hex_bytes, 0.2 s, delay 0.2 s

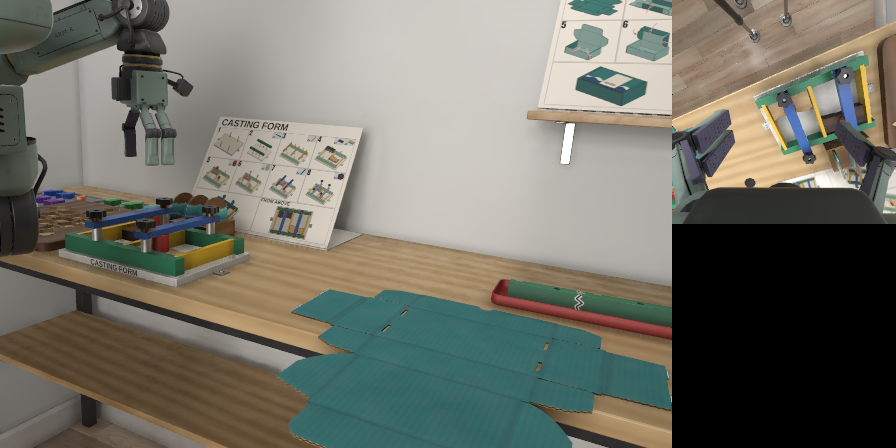R -322 118 946, 0 100 -1, -64 1 77, 120. Base. Camera 1173, 1 22 98, 100 -6 0

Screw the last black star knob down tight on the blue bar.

done
